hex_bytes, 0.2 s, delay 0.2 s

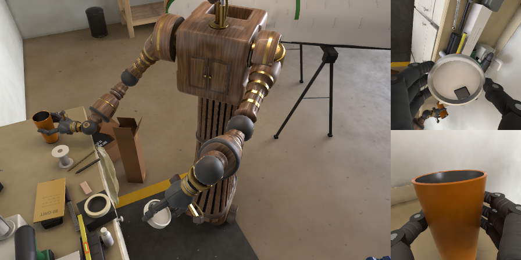R -771 1047 1091, -99 1 11, 11 1 99, 69, tips 0 -47 144, 23 42 146, 0 40 146, -23 39 147. L -101 789 442, -61 79 -8, -62 -53 -57, 79, tips 0 49 145, 23 -40 146, 0 -47 146, -23 -42 147. Camera 1165, 0 70 71, 100 -1 0

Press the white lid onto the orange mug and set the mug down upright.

92579A7DE85082A7DC91D8008008008008008008008008008008008008008008008008008007F1800800800800800800800800800800800800
